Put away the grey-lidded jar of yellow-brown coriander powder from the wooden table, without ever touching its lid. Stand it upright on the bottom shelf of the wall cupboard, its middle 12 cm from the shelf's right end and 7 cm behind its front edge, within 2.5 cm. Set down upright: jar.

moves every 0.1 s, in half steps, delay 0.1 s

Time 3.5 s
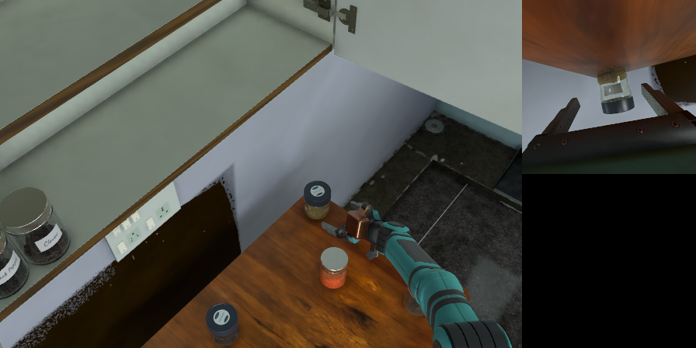C551 R541846494444544570421500438110

hold
R493502503
R484506511
R471514528500496500500
R457520541
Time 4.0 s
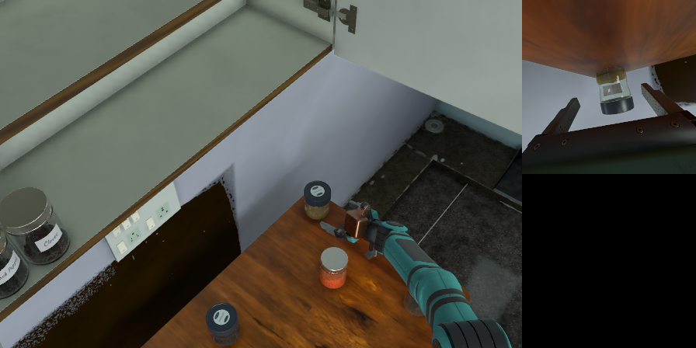C551 R539846495444544570422500438110

R451524550500494500500
R447522553500494500500
R451516550
R456510545502496500500
R462504536502496500500
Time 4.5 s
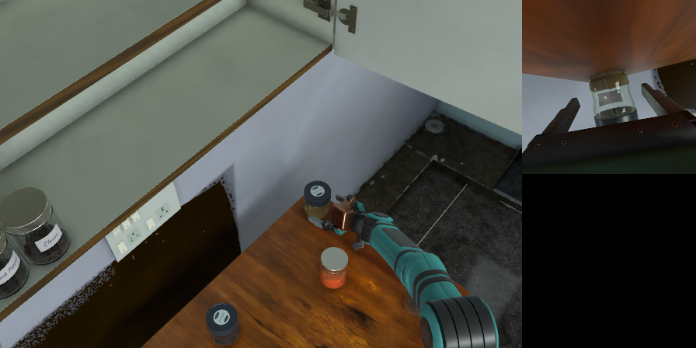C551 R531851505442544568424500435110

R469502528
R477498521
R486498513500498500500
hold
hold
